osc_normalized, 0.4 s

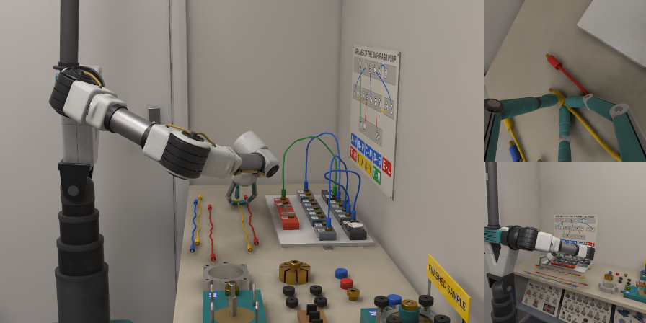R 498 74 15, -7 68 -73, 7 -73 -68, 9, tips 0 -18 200, 7 3 202, -7 3 202. Base. Camera 351 -1933 583, 8 97 -21, 100 -8 0

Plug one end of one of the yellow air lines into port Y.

[0.000, 0.000, 0.000, 0.000, 0.000, 0.000, 0.92, 0.000, 0.000, 0.000, 0.032, 0.032, -0.007, -0.008, 0.013, -0.013, 0.000, 0.000, 0.000]
